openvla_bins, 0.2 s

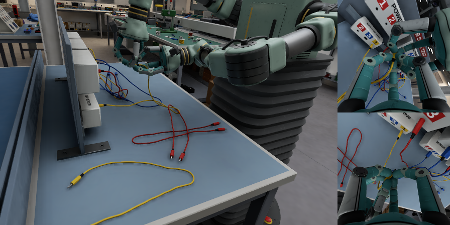R -137 -156 715, -26 89 38, -43 -46 78, 4, tips 0 -14 132, 4 3 132, -9 5 132. L -109 -160 720, -96 21 -18, -10 -86 -49, 4, tips 0 12 146, 10 -6 146, -5 -5 146. Base. Camera 384, 8 -89 -46

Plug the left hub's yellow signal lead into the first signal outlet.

128 128 128 128 128 128 0 128 121 133 130 135 132 126 135 132 128 128 128 128 128 128 0 128 128 128 128 128 128 128 128 128 128 128 128
